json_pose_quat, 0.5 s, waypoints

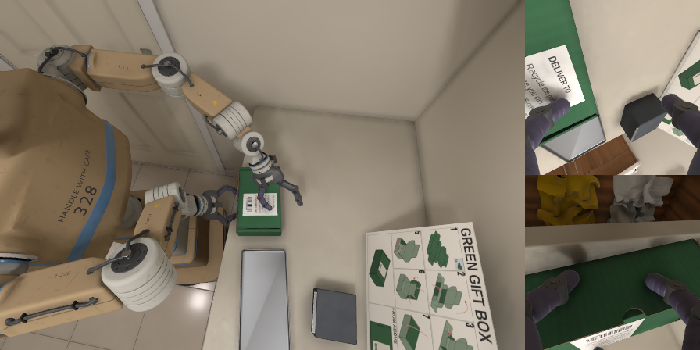R 424 -15 881, 56 23 -80, 5 95 31, 63, tips 0 -40 146, 0 40 146. L 586 -51 953, 37 -53 -77, 88 -6 47, 87, tips 0 55 146, 0 -49 147. Base. Camera 537 -268 1670, -1 41 -91, 100 -6 -4
{"right": {"position": [0.424, -0.015, 0.881], "rotation": [0.285, 0.072, 0.945, 0.144], "gripper": 0.063, "thumb": [0.000, -0.040, 0.146], "index": [0.000, 0.040, 0.146]}, "left": {"position": [0.586, -0.051, 0.953], "rotation": [0.342, 0.726, 0.596, -0.025], "gripper": 0.087, "thumb": [0.000, 0.055, 0.146], "index": [0.000, -0.049, 0.147]}, "base": [0.000, 0.000, 0.000]}

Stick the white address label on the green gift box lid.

{"right": {"position": [0.424, -0.014, 0.881], "rotation": [0.284, 0.072, 0.945, 0.143], "index": [0.000, 0.039, 0.146]}, "left": {"position": [0.514, -0.045, 0.955], "rotation": [0.343, 0.726, 0.596, -0.023], "gripper": 0.096, "thumb": [0.000, 0.055, 0.147], "index": [0.000, -0.058, 0.146]}}
